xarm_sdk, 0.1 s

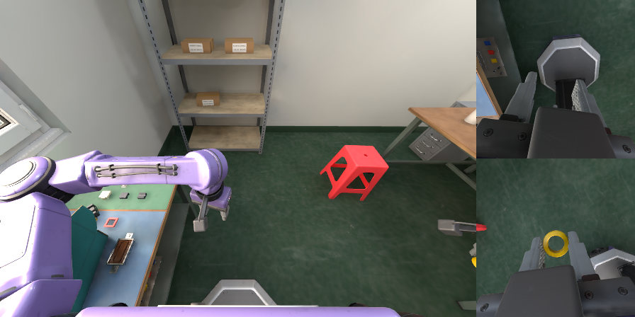R 199 -558 975, -11 -41 -91, -96 27 0, 35. L 341 68 928, 0 0 -100, -28 -96 0, 51. Base. Head 0 47. Camera 130 -1 1393, 68 0 -73, 0 -100 0
right.set_servo_cartesian([198.6, -557.7, 974.6, -179.9, -25.1, -105.6])
right.set_gripper_position(314)
left.set_servo_cartesian([340.7, 68.2, 928.2, 179.9, 0.0, -16.4])
left.set_gripper_position(463)
base.move(0.0, 0.0, 0.0)
head.move(0.0, 47.0)

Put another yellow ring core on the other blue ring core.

right.set_servo_cartesian([198.2, -557.3, 975.2, -179.8, -25.1, -105.7])
right.set_gripper_position(0)
left.set_servo_cartesian([345.3, 119.2, 951.4, 180.0, 0.0, -15.5])
head.move(0.2, 47.0)
